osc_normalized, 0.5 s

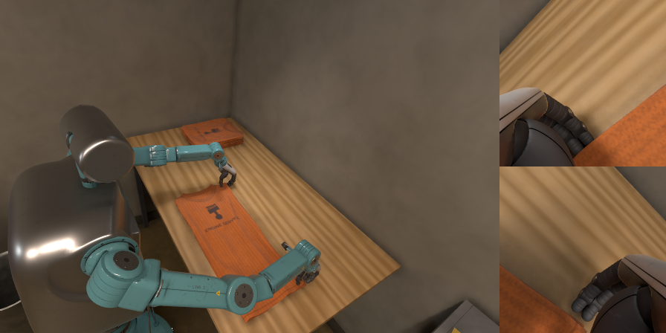R 653 -305 822, -24 0 -97, 97 0 -24, 29, tips 15 25 124, 21 69 126, 5 69 125. L 652 312 822, -24 0 -97, -97 0 24, 29, tips 15 -25 124, 21 -69 126, 4 -69 125. Base. Camera 75 -666 1788, 48 65 -59, 84 -53 10

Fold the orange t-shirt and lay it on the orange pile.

[0.038, 0.003, 0.356, 0.002, -0.319, -0.001, -0.08, 0.000, -0.070, -0.001, 0.000, 0.074, 0.000, 0.001, 0.065, 0.000, 0.039, -0.005, 0.359, -0.006, -0.318, 0.000, -0.09, 0.000, 0.071, -0.002, 0.000, -0.071, 0.000, 0.001, -0.069, 0.000, 0.000, 0.000, 0.000]
